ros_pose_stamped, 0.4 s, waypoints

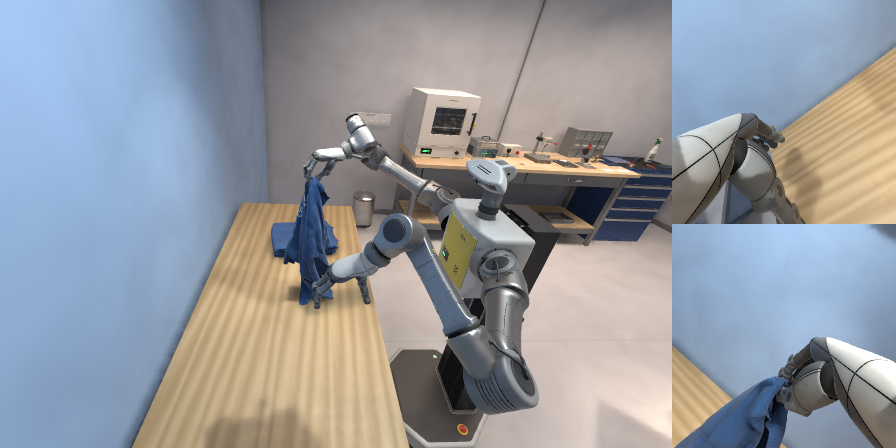R 662 -122 544, 41 8 -91, 89 17 42, 0, tips 19 52 131, 25 68 136, 6 63 134, -11 61 132. L 580 345 428, 0 0 -100, -100 0 0, 104, tips 9 10 133, 25 -112 135, 7 -113 135, -11 -113 131. Base. Camera 666 902 963, -8 -86 -50, -100 5 7
right_pose: {position: {x: 0.6623, y: -0.1223, z: 0.5442}, orientation: {x: 0.623, y: 0.752, z: 0.166, w: 0.137}}
right_gripper: {position: 0.0000}
right_thumb: {thumb_x: 0.0190, thumb_y: 0.0520, thumb_z: 0.1315}
right_index: {index_x: 0.0254, index_y: 0.0681, index_z: 0.1360}
right_middle: {middle_x: 0.0060, middle_y: 0.0634, middle_z: 0.1340}
right_ring: {ring_x: -0.0110, ring_y: 0.0605, ring_z: 0.1317}
left_pose: {position: {x: 0.5803, y: 0.3449, z: 0.4281}, orientation: {x: 0.707, y: -0.707, z: -0.001, w: 0.001}}
left_gripper: {position: 0.1037}
left_thumb: {thumb_x: 0.0088, thumb_y: 0.0099, thumb_z: 0.1331}
left_index: {index_x: 0.0249, index_y: -0.1125, index_z: 0.1348}
left_middle: {middle_x: 0.0065, middle_y: -0.1126, middle_z: 0.1353}
left_ring: {ring_x: -0.0113, ring_y: -0.1132, ring_z: 0.1313}
base: {forward: 0.0000, left: 0.0000, turn_left: 0.000}

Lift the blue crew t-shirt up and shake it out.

right_pose: {position: {x: 0.6618, y: -0.1221, z: 0.5856}, orientation: {x: 0.623, y: 0.752, z: 0.166, w: 0.138}}
right_thumb: {thumb_x: 0.0210, thumb_y: 0.0740, thumb_z: 0.1194}
right_index: {index_x: 0.0229, index_y: 0.0489, index_z: 0.1285}
right_middle: {middle_x: 0.0060, middle_y: 0.0565, middle_z: 0.1309}
right_ring: {ring_x: -0.0111, ring_y: 0.0604, ring_z: 0.1317}
left_pose: {position: {x: 0.5798, y: 0.3451, z: 0.4683}, orientation: {x: 0.707, y: -0.707, z: 0.000, w: 0.001}}
